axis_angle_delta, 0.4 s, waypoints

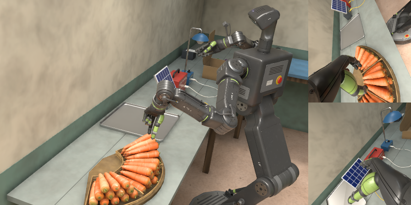R 415 10 389, 30 82 -49, 86 -45 -24, 96, tips 15 -12 123, 21 106 124, 4 106 125, -13 107 122, -28 104 102. L 37 676 216, -9 32 -94, -78 57 26, 60, tips 14 -9 124, 24 -84 126, 6 -84 126, -10 -40 64, -22 -40 58. Base. Camera -881 1528 915, 67 -62 -41, -64 -76 9

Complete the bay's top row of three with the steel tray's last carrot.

right position: 0.1 0.0 0.0
left position: 0.0 -2.9 3.3; rotation: 0.01 -0.56 0.83 14.0; gripper: 6.0; thumb: 0.0 0.0 0.0; index: 0.0 0.0 0.0; middle: 0.0 0.0 0.0; ring: 0.0 0.0 0.2; little: 0.1 0.0 0.1
base: 0.0 0.0 0.0
